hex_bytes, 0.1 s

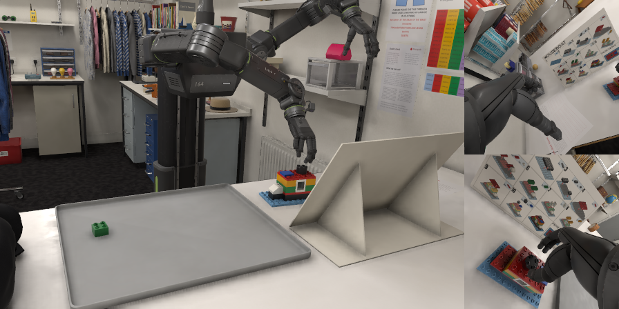R 228 342 1127, 0 100 1, 34 1 -94, 42, tips 13 11 104, 20 67 105, 5 66 105, -8 34 56, -18 33 50. L 405 47 1321, 0 100 0, -59 0 81, 81, tips 13 10 103, 18 -89 104, 3 -89 105, -11 -90 102, -24 -88 86. Base. Camera 471, 1 29 96, 100 -5 0

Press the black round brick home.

8037AD74C7F081181C4EA8007C080080084D800800840800800800800800800800800800800800800800000800800800800800800800800800800800800800800800800800800
